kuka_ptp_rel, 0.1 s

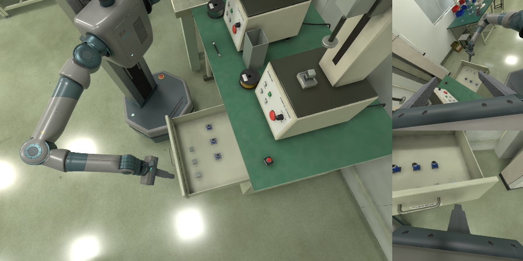R joints 50 82 -73 111 -109 38 9, 565 -464 646, 50 23 -84, 42 -91 0, 0. L joints 100 44 -36 107 -64 87 -22, 493 129 1243, 25 -79 -57, -91 1 -41, 128. Torso joints 516. Camera 879 -504 1721, -28 27 -92, 85 51 -11

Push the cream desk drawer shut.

R: PTP_REL {A1 0.06, A2 -0.18, A3 0.06, A4 -0.04, A5 -0.11, A6 0.16, A7 0.14}
